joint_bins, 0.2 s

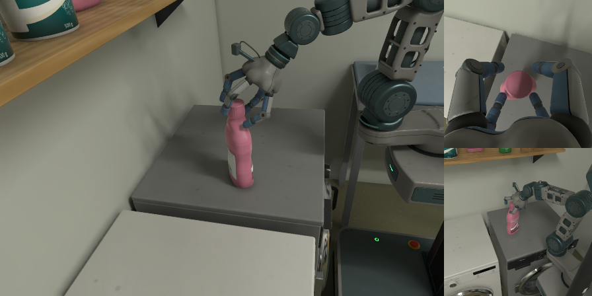R joints -12 -8 -18 125 3 33 136, 607 163 1095, 61 18 -77, -32 -83 -45, 80, tips 0 -49 158, 49 0 157, 0 50 157, -50 0 157. Torso joints 576. Camera 411 885 1508, 27 -77 -58, -96 -26 -10

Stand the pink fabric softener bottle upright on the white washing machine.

129 128 127 129 127 127 127 128 128 128 128 128 128 128 128 128 128 128 128 128 128
